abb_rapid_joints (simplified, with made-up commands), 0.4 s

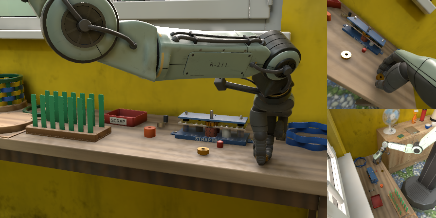R joints 64 22 65 30 -65 -57, 432 -491 19, 0 0 -100, 96 -26 0, 19, tips 19 35 149, 31 73 150, 8 74 149, -14 51 68. Torso joints 698. Camera -351 -340 304, 97 9 -23, 9 -100 0
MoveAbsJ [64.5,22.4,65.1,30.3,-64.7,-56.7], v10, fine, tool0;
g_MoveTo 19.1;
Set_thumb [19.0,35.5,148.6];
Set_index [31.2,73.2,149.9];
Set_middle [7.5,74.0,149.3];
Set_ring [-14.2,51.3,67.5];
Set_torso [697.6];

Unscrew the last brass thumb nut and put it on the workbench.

g_MoveTo 23.6;
Set_thumb [19.3,32.8,148.6];
Set_index [31.4,76.5,150.0];
Set_middle [7.5,77.1,149.5];
Set_ring [-14.3,51.4,67.5];
